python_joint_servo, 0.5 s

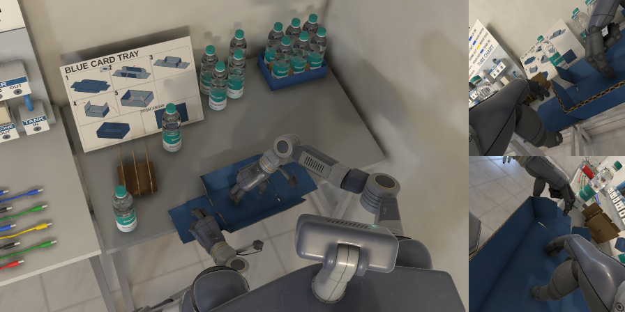R joints 14 68 -84 52 104 -67 -73, 529 13 17, 1 0 -100, -20 98 0, 71, tips 15 5 125, 24 94 126, 6 89 125, -10 41 64, -22 39 59. L joints 71 37 -135 109 -49 -85 97, 447 179 21, 56 21 -80, -75 -28 -60, 73, tips 15 -2 124, 24 -90 126, 6 -91 126, -10 -40 66, -21 -40 60. Torso joints 537. Base. Camera -326 345 1635, 52 -16 -84, -20 -98 7
right.servo_j([0.246, 1.186, -1.465, 0.914, 1.819, -1.163, -1.277])
right.gripper.move(0.071)
right.move_thumb(0.015, 0.005, 0.125)
right.move_index(0.024, 0.094, 0.126)
right.move_middle(0.006, 0.089, 0.125)
right.move_ring(-0.010, 0.041, 0.064)
right.move_little(-0.022, 0.039, 0.059)
left.servo_j([1.242, 0.639, -2.359, 1.894, -0.860, -1.480, 1.698])
left.gripper.move(0.073)
left.move_thumb(0.015, -0.002, 0.124)
left.move_index(0.024, -0.090, 0.126)
left.move_middle(0.006, -0.091, 0.126)
left.move_ring(-0.010, -0.040, 0.066)
left.move_little(-0.021, -0.040, 0.060)
torso.move(0.537)
base.move(0.000, 0.000, 0.000)

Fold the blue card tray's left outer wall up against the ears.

right.servo_j([0.246, 1.167, -1.467, 0.894, 1.820, -1.161, -1.303])
right.gripper.move(0.079)
right.move_thumb(0.015, 0.000, 0.125)
right.move_middle(0.006, 0.093, 0.126)
right.move_ring(-0.010, 0.041, 0.065)
right.move_little(-0.021, 0.039, 0.059)
left.servo_j([1.347, 0.854, -2.239, 2.146, -0.613, -1.295, 1.620])
left.gripper.move(0.060)
left.move_thumb(0.015, -0.004, 0.125)
left.move_middle(0.007, -0.090, 0.126)
left.move_little(-0.021, -0.040, 0.059)
